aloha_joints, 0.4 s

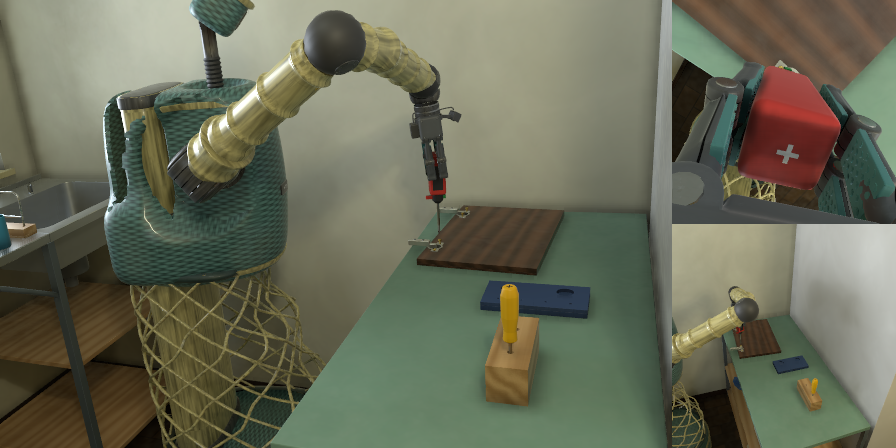R joints 128 27 65 118 113 69 -109, 604 22 224, 10 2 -100, 16 -99 0, 42. Torso joints 566. Base. Camera 719 -1739 702, -21 92 -32, 98 18 -9
[2.233, 0.466, 1.132, 2.054, 1.964, 1.200, -1.894, 0.37, 0.566, 0.000, 0.000, 0.000]

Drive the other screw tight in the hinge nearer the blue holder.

[2.229, 0.462, 1.133, 2.052, 1.960, 1.195, -1.891, 0.28, 0.566, 0.000, 0.000, 0.000]
